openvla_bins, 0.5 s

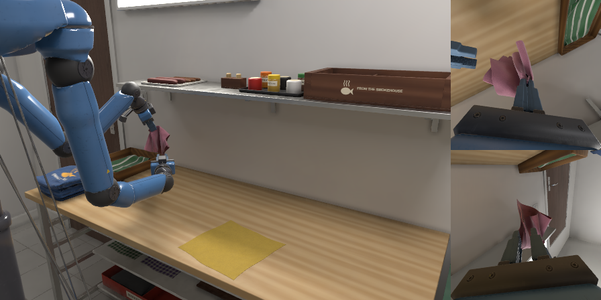R -272 34 1574, -18 -39 90, -98 7 -17, 22. L -323 -100 1619, 23 60 77, -41 -65 63, 3. Base. Camera 724, -2 -95 -30

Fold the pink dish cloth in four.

123 122 146 128 130 129 60 128 128 128 128 128 128 0 128 128 128
